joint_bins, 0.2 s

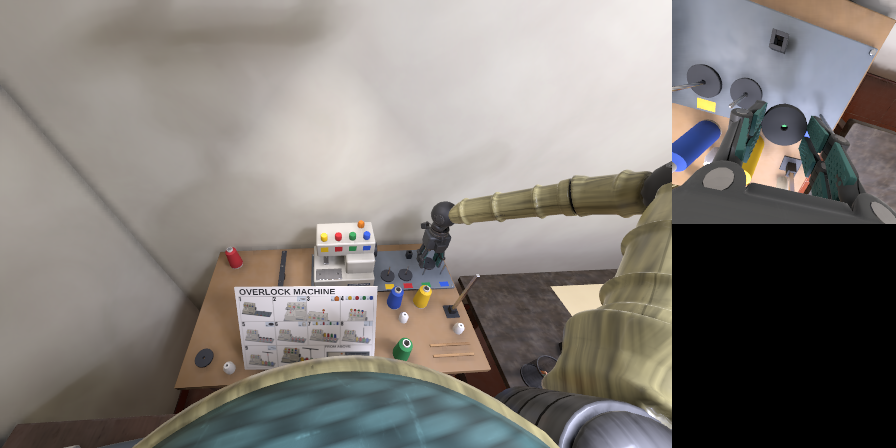R joints 107 64 34 101 95 53 -140, 614 -506 112, -10 2 -100, -17 -99 0, 54. Torso joints 829. Base. Head -13 46. Camera 129 -19 919, 68 -16 -72, -22 -97 0

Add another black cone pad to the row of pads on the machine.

126 127 128 127 128 126 128 102 128 128 128 128 128 128
